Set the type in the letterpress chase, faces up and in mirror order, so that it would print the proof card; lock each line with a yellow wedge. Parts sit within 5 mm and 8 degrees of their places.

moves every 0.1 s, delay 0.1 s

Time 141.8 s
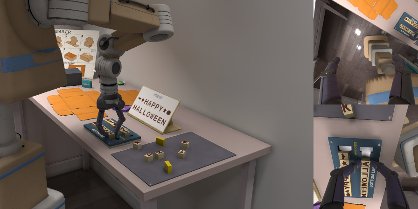C518 R458619538500600500419500442017t500483646i500516646e498522514 L368534574500600500590500457126t500575646i500426647e315462581

Rt500497500i500504500
R499493499t500497500i500504500
R500487498500501500500
R503482496500503500500t500499500i500503500
R508482492500508500500t500499500
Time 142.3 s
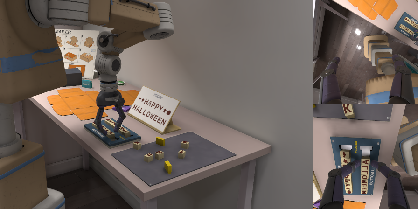C518 R458616538500600500418500443026t500478646i500521646e498521514 L368534574500600500590500457126t500575646i500426647e315462581

R520487483500520500500
R535491472500534500500e529492467
R547495462500545500500
R552497457500550500500
R555499454500553500500
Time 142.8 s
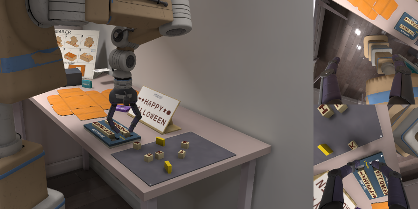C518 R474611526500600501400500490028t500477646i500522646e510517501 L368534574500600500590500456126t500575646i500426647e315462581

R555501454500554500500
R549505459499549500500
R542508465499542500500
R527508477500527500500
R515506487500515499500
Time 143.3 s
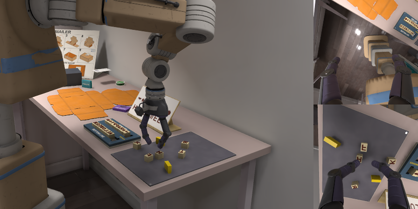C518 R500615505499600500429499570028t500477646i500522646e521516464 L368534574500600500590500457126t500575646i500426647e315462581

R505503495500506499500
hold
R499499500
hold
R499500499t500505500i500496500
R498508500
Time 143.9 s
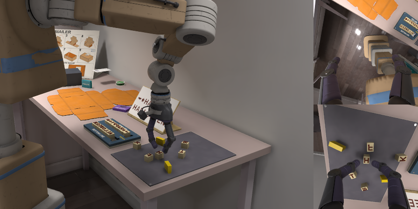C518 R501616504500600500432500574028t500477646i500522646e521516463 L368534574500600500590500457126t500575646i500426647e315462581

R497516500t500505500i500496500e499505510
R498513500t500505500i500496500e499504509
Rt500505500i500496500
R499499499t500505500i500496500
Rt500501500i500499500
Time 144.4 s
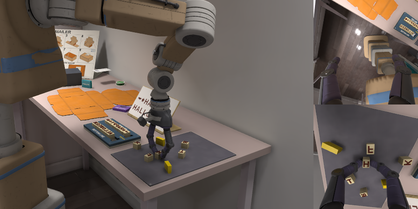C518 R501621504500600500432500574016t500485646i500517646e520518465 L368534574500600500590500456126t500575646i500426647e315462581

R500497498t500509496i500486494
R501496498t500518491i500473486
R504496496t500524486i500465479
R505498495t500523487i500466480
R504500496i500466481
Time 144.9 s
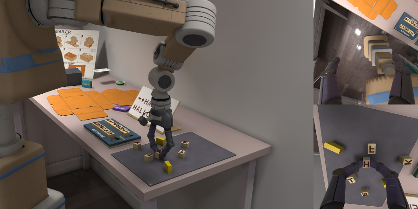C518 R502620503500600500432500574011t500488645i500515645e520517464 L368534574500600500590500457126t500575646i500426647e315462581

R501501498t500522488
hold
hold
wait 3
R498498500
hold
